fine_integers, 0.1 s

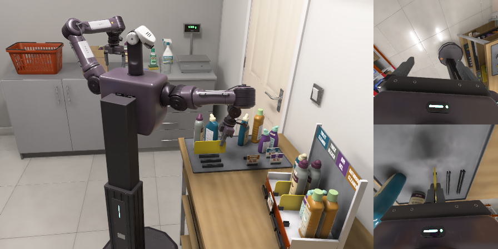R 296 -390 93, -12 22 -97, -88 -48 0, 3. L 415 357 413, 0 0 -100, 0 -100 0, 110. Base. Camera -1162 -723 959, 83 31 -45, 37 -93 3
29581,-39011,9307,-25789,15211,3354,267,41458,35705,41348,31413,-1,-36,11000,0,0,0

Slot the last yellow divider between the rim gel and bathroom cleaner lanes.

27771,-40339,10630,-25182,16066,3297,0,41437,35731,41347,31409,-1,-17,11000,-14,-2,1
